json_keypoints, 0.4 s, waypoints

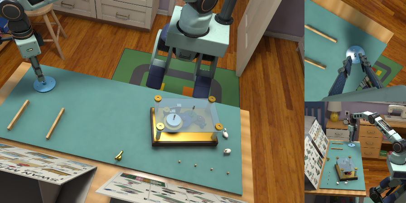R 432 -534 80, 0 0 -100, -72 -69 0, 28. Base. Camera 980 -31 772, -61 -7 -79, -22 97 9
{"arm": {"points": [431.5, -534.7, 200.0, 448.9, -517.8, 80.0, 414.1, -551.2, 80.0]}, "base": [0.0, 0.0, 0.000]}

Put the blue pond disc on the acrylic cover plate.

{"arm": {"points": [429.6, -531.2, 161.4, 447.1, -514.5, 41.4, 412.0, -547.6, 41.4]}, "base": [-0.1, 0.1, 0.000]}
